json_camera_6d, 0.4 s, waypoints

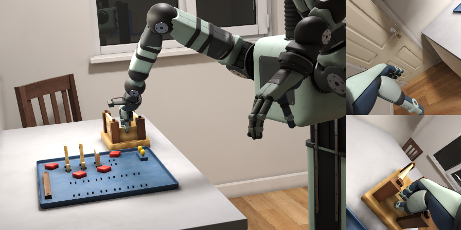R -165 48 2022, 1 96 28, -32 -27 91, 5, tips 12 29 106, 18 46 106, 3 45 106, -8 34 55. L 196 26 1137, 7 97 22, 86 -17 48, 81, tips 13 10 103, 18 -89 104, 3 -89 105, -11 -90 102. Base. Camera 554, -7 -97 -22
{"right": {"position": [-0.165, 0.048, 2.022], "rotation": [-0.948, 0.099, -0.302, -0.317, -0.267, 0.910], "gripper": 0.005, "thumb": [0.012, 0.029, 0.106], "index": [0.018, 0.046, 0.106], "middle": [0.003, 0.045, 0.106], "ring": [-0.008, 0.034, 0.055]}, "left": {"position": [0.196, 0.026, 1.137], "rotation": [-0.501, -0.159, 0.851, 0.863, -0.167, 0.477], "gripper": 0.081, "thumb": [0.013, 0.010, 0.103], "index": [0.018, -0.089, 0.104], "middle": [0.003, -0.089, 0.105], "ring": [-0.011, -0.090, 0.102]}, "base": [0.000, 0.000, 0.000]}

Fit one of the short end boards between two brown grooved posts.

{"right": {"position": [-0.165, 0.049, 2.022], "rotation": [-0.948, 0.100, -0.302, -0.317, -0.266, 0.910], "gripper": 0.016, "thumb": [0.011, 0.021, 0.105], "index": [0.018, 0.050, 0.107], "middle": [0.003, 0.050, 0.106], "ring": [-0.008, 0.034, 0.056]}, "left": {"position": [0.196, 0.026, 1.137], "rotation": [-0.501, -0.158, 0.851, 0.863, -0.168, 0.477], "gripper": 0.081, "thumb": [0.013, 0.010, 0.103], "index": [0.018, -0.089, 0.104], "middle": [0.003, -0.089, 0.105], "ring": [-0.011, -0.090, 0.102]}, "base": [0.000, 0.000, 0.000]}
